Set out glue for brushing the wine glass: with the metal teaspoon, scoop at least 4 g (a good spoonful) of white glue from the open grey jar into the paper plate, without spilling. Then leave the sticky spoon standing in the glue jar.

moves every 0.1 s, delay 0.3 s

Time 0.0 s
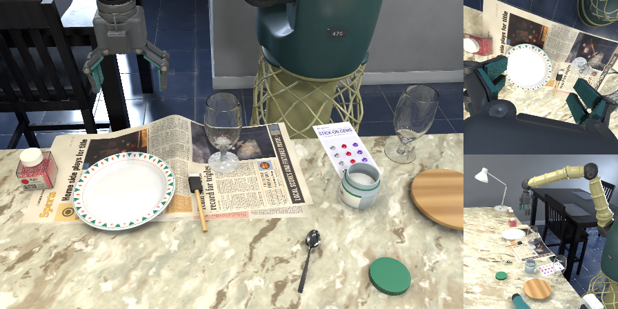C543 R452619425500600501600500507112e516518517

hold
R503500498500498500500
R507501495500494500500
R512503490500489500500
R517505485499483500500
R524507480499477500500
R530508476498472500500
R534509473497468499500
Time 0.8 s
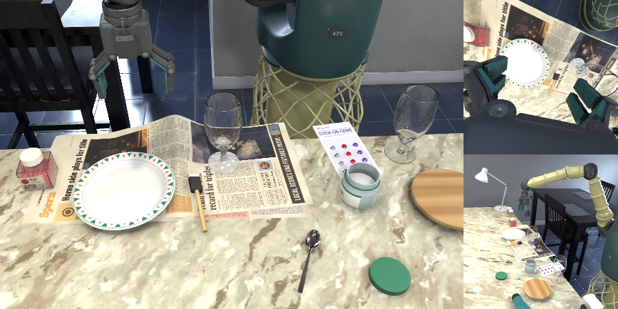C543 R458621420500600500596500527112e514518516

R534509472497467498460e485506494
R534509472497468497460e484508491
R534510472497469496460e480509490
R534510472496468495460e477512488
R533511472497468495500
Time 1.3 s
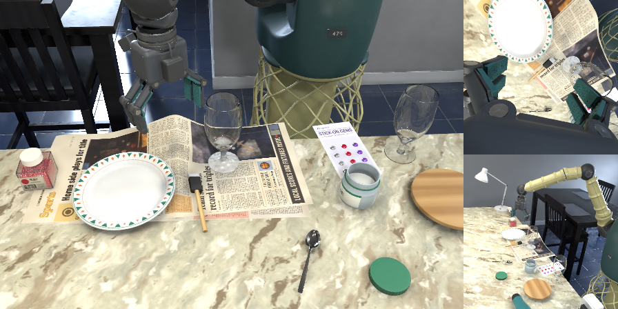C543 R476626405504600497564499577089e508521513

R533511473497468495500
R534511472498468494500
R533511473499468494500
R533512473500468494500
R533512473500468494500
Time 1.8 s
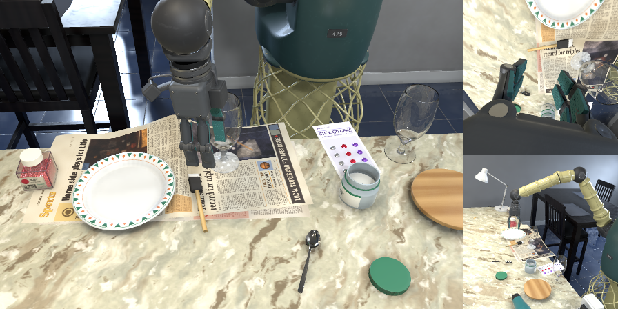C543 R493632391514599499513499599061e497531503

R533512474501469494500
R533513474501469495500e507537464
R533515474501468496500e515540463
R533516474502468497500
R532518475502468497500
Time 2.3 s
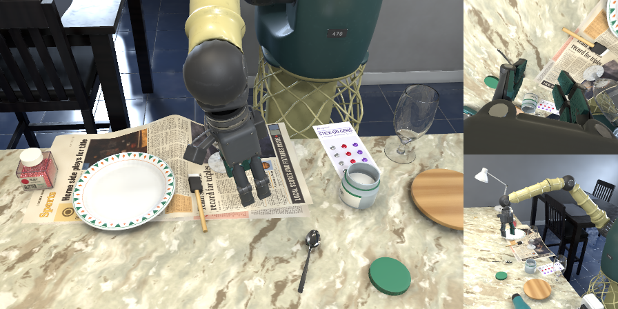C543 R512639375522597514448500586061e494549485

R529521476502469498500
R526524479502470499500
R523525483501476500500
R518524486500484500500
R513518490499492500500
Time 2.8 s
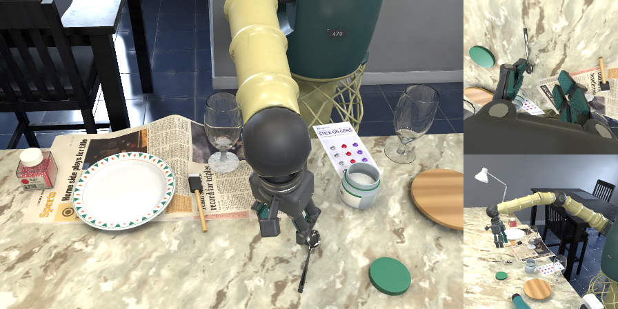C543 R528650362513595528409500542061e508576466

R508513494
R505506497500500500500
R502502499500500500500
R501500500
hold
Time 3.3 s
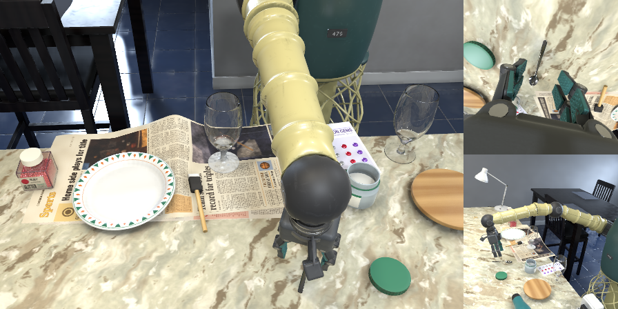C543 R533657358510595529405500532061e516589460

hold
R500500500
R500502500500500500463
R501507502502500499500
R503514503505499499500
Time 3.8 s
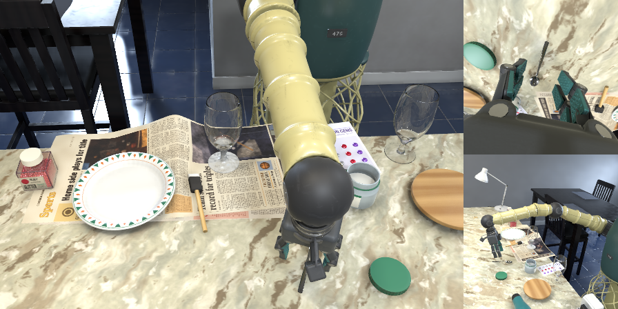C543 R533657358510595529405500532061e516589460

R504521504506499498500
R505523503506499498500
R503519503504500498500
R503516502502500499500
R501510501
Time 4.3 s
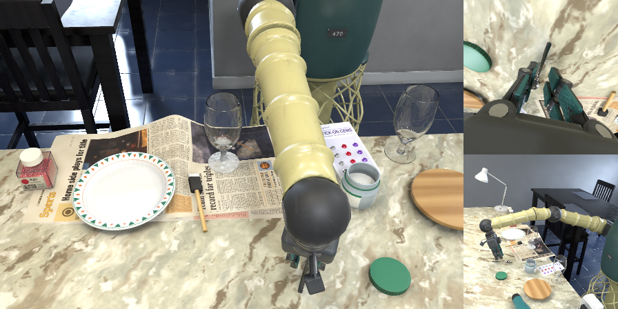C543 R535667359512592538405500531024e518599457

R501507500
R500503500
R500503500500500500476
hold
hold
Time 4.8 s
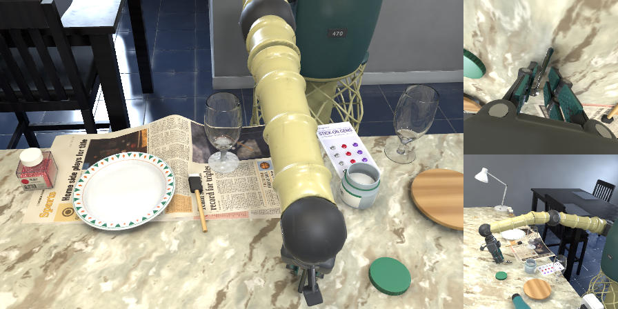C543 R535670360513591538405500531024e518603457

hold
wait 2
R501497500
R501490500
R501478501499500501500
R500468502496501501500
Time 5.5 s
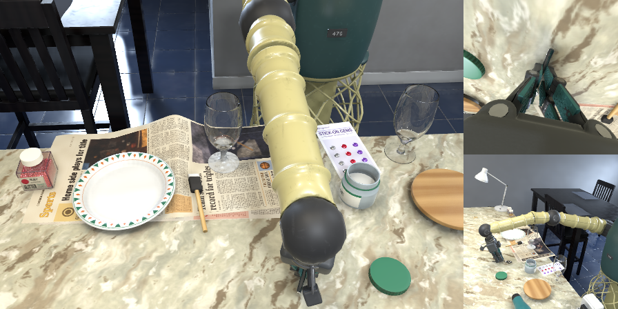C543 R535671360513592538405500531007e518603457

R497462505493506503500e482449516
R495460508490511504500e468438523
R495460513488516505500e460434531
R497461519487520506500e463433537
R502466524487521507500e476434541
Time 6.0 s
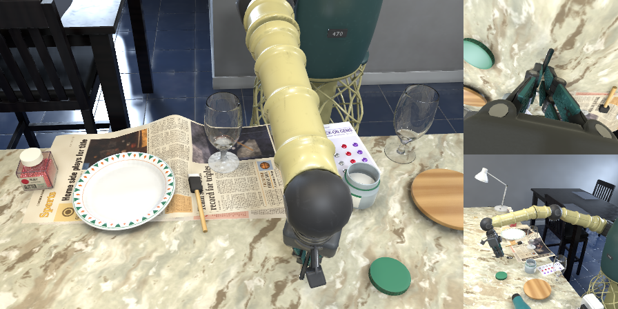C543 R534656361511594531407499537007e510582463

R506472527488522508500e493438541
R509478529490523510500e509443540
R510483530491523511500
R513486531492523511500
R515487532493523512500
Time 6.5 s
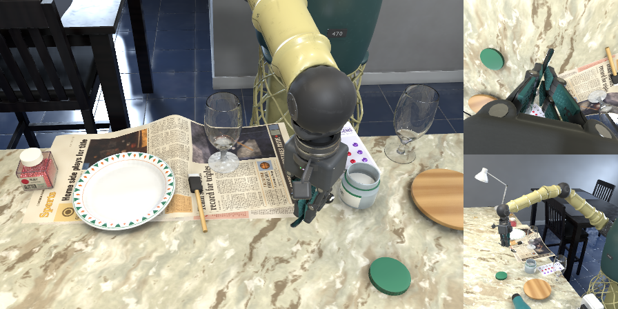C543 R535639373504600504428500569007e502548485

R518489531494523513500
R521491531495524513500
R524492531497523513500
R526494531498522512500
R526499528500519511500
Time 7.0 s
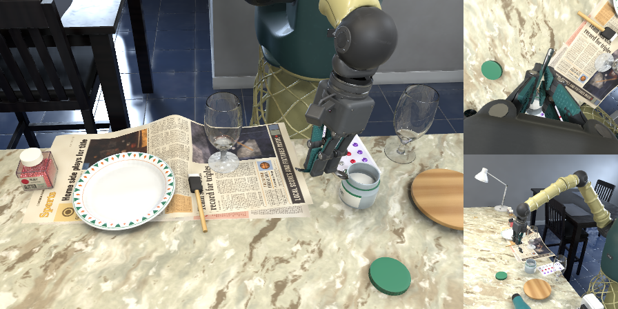C543 R543632392478597492469501595007e526527503

R524504523501515509500
R517510516501509505500
R508512507501504502500
R502509502500502500500
R501504500500501500500
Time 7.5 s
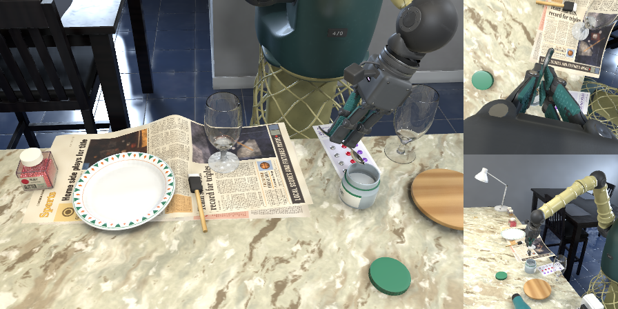C543 R554632405460592499499500600007e553526511

hold
hold
R501503500
R506516499
R511530499e503512487
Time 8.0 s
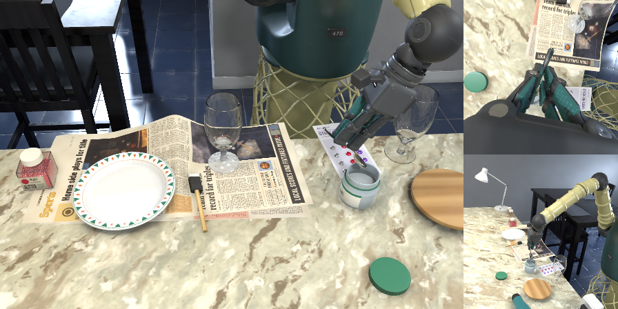C543 R556635406459591500501500600007e554527510

R511535499500500499500e492512483
R508532500500500496500e488509484
R504523501500500495500e490505490
R503516501499499495500
R502508500
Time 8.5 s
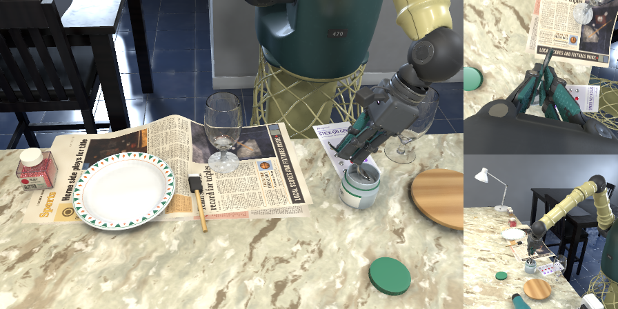C543 R560649405461592501501500600007e553532503

R499502500500500496500
R491501501500500484500e469491501
R482501501500500471500e441486503
R477499501500500464500e422489502
R478499500500500461500e413496500
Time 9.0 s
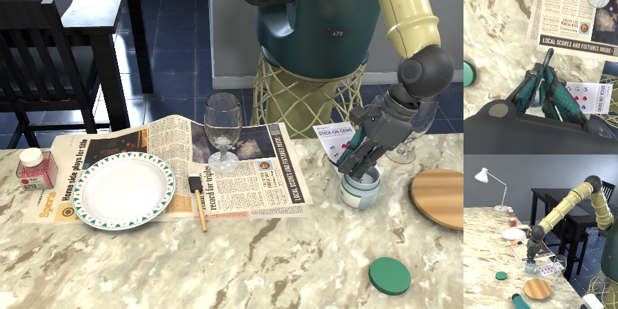C543 R560653406470595500501500600007e545531502

R483497499499500464500e411505499
R489496500499500469500e411515498
R494494500499500478500e431516499
R498491500500500492500e470506502
R501491501500500502500e497498503
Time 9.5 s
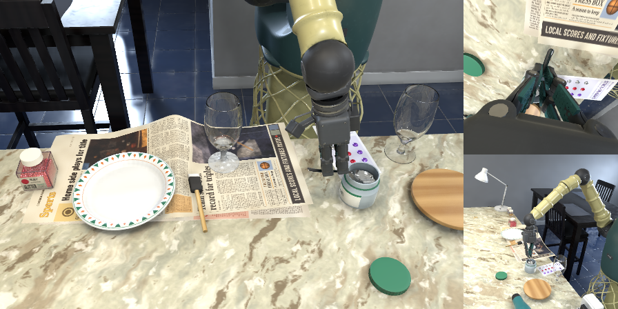C543 R551653406532595499501500600007e502531502

R504494501
hold
R498500500
hold
hold
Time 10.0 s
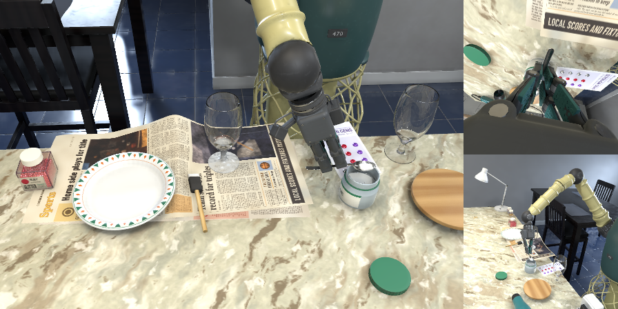C543 R550649406542591499501501600007e495532503

hold
hold
hold
hold
hold
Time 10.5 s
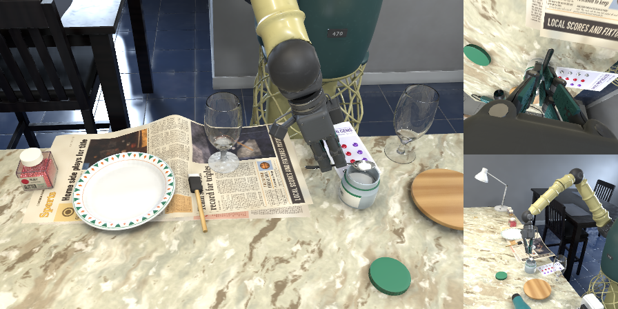C543 R550649406542591499501500600007e495532503

hold
hold
hold
hold
hold
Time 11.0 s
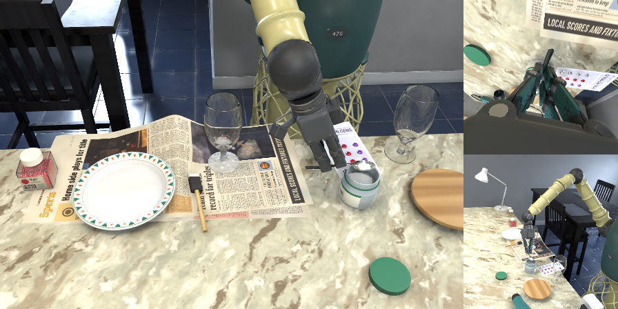C543 R550649406542591499501500600007e495532503

hold
hold
hold
hold
R495500499
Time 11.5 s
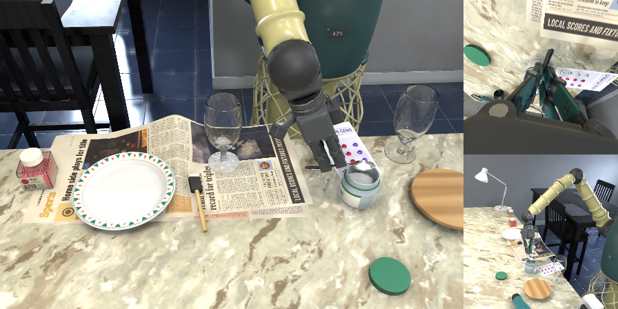C543 R550649406542591499501500600007e495532503

R488499497
R479496494
R470494492
R460495490500501500500
R451497488e479508500
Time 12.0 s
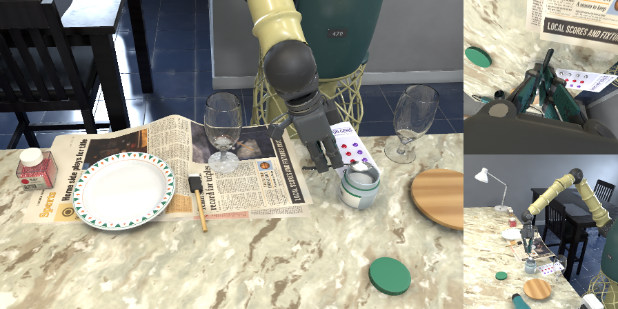C543 R545649404542591499501500600007e492532503

R444499486501501500500
R440500485
R437500486500501501500
R436501489
R437500492499501500500e474513501
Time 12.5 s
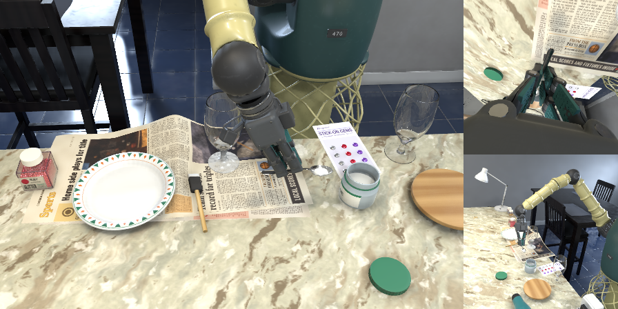C543 R521647398542591499502500600007e478538503

R437500495500502500500
R437499499
R436500504500501501500
R437501509
R438502513500501501500
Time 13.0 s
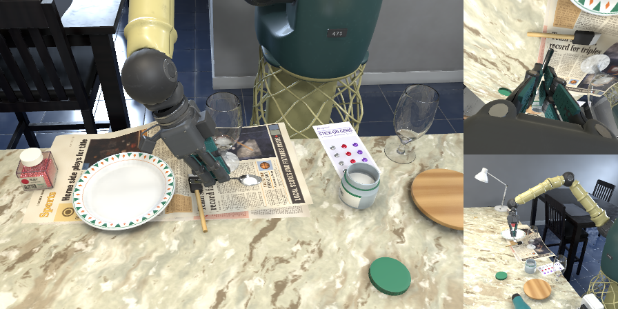C543 R485647393542591498505500600007e463546504

R439507516
R440513518500501500500e474514512
R444519518
R450521516500501502500
R459518514501501508500
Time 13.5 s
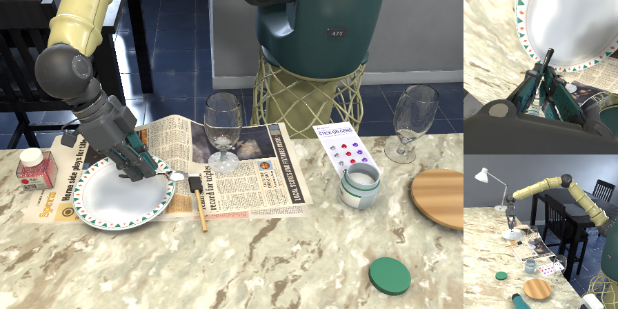C543 R447651400542591497506500600007e447553511

R471510511501501514500
R486498507502500523500
R498488505503500529500
R512483502503500532500e559462488
R521483499503500533500e554470489
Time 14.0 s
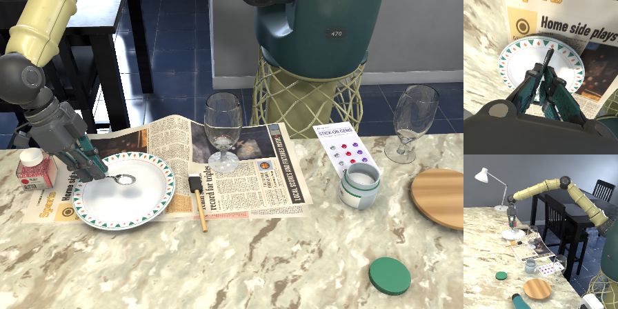C543 R426659406530595498508500600007e447552512

R524485498502500533500e553479486
R523489497502500529500e552486483
R517494498502500524500e551492481
R509498498502500518500e549495481
R503503499501500512500
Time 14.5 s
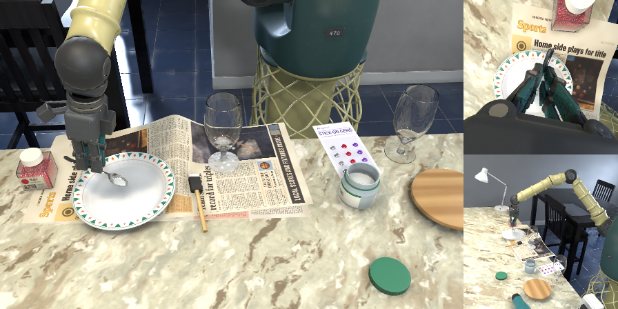C543 R434651407468595502508500600007e478535506

R506499498501499508500
R508496500500500505500
R503497501500500502500
hold
R499501500
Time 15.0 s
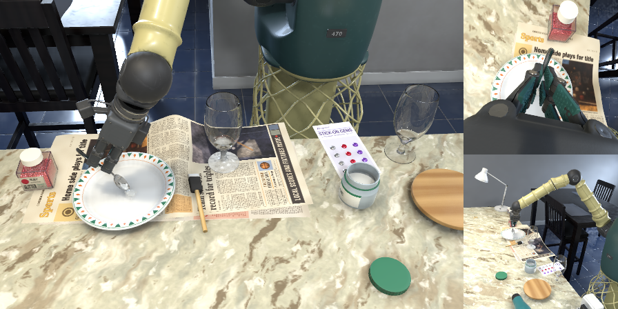C543 R438651406448585504508500600007e496534500

hold
R502498500
hold
hold
hold
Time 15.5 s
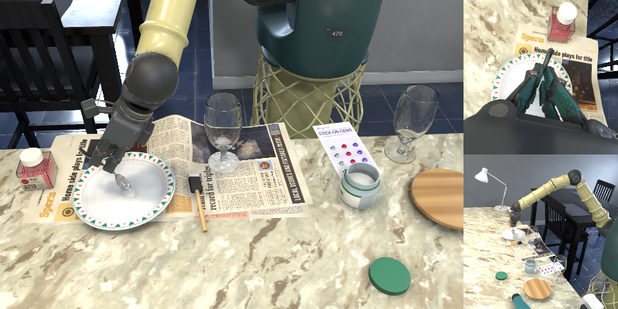C543 R437651406448585504508500600007e496534499

hold
R500499501
hold
hold
hold
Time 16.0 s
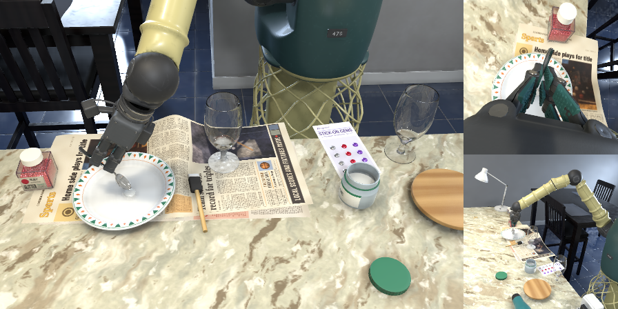C543 R437651406448585504508500600007e496534499

R498500500499500489500
R496500498498500478500
R500496496497500472500
R511491492498499471500
R529484487498499472500
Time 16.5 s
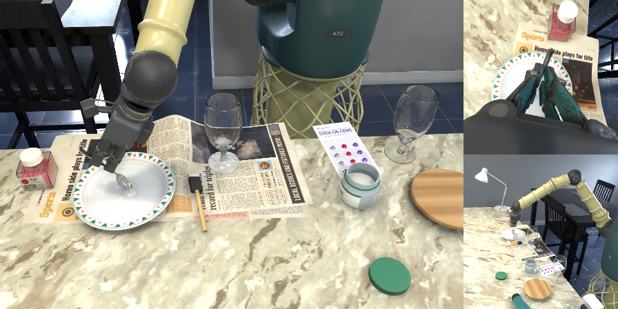C543 R437651406457590504508500600007e483535504

R542480485498499473500
R551480484498499478500
R555484483498499484500
R559491484499499491500
R563495486
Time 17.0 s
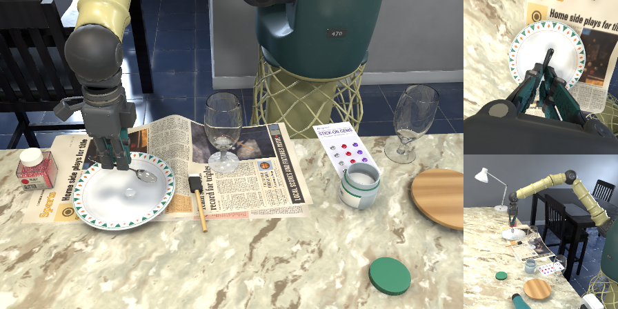C543 R450644400506600500506500600007e458542511

R566498490500499499500
R566498495
R564499500
R564499505500499500500
R565496509500498504500
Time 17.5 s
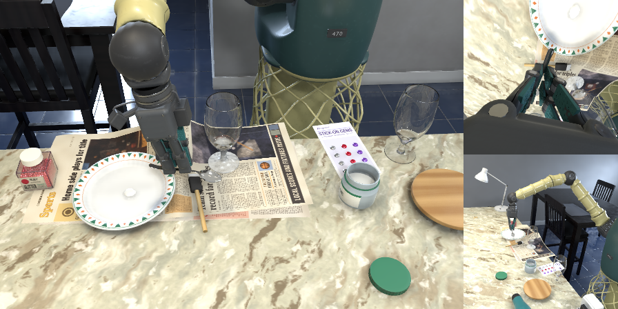C543 R482641393516599500505500600007e470540505

R567492513500499509500
R570488516500499514500e550481502
R571487517501499518500e539490499
R565491515501499520500e553491496
R559498513501499520500e573490497
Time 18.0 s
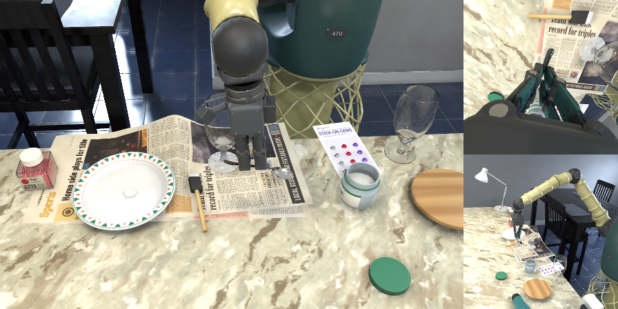C543 R518639397507600500503500600007e494530505

R553501511500500520500e580494499
R544503509500500520500e576501499
R531513505501500515500
R523525501501500508500
R515531499500500501500
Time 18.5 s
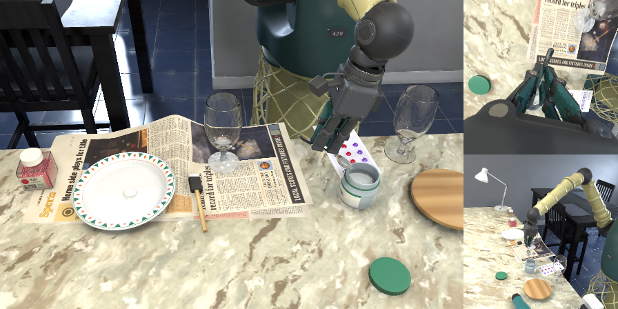C543 R552636406466594500501500600007e530527504

R510530499499500497500
R505523500499499495500
R502517500500499495500
R501509500500500496500
R500503501500500497500
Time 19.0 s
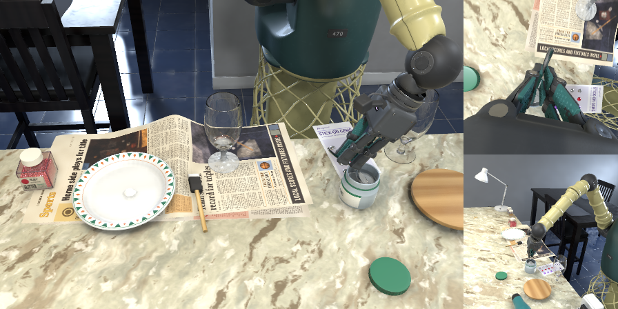C543 R560651406462593500501500600007e540533499

R492500501500500486500e472493504
R483501501500500471500e443489508
R477500500499500463500e423492508
R477499500499500462500e415500506
R483497500500500464500e414510504
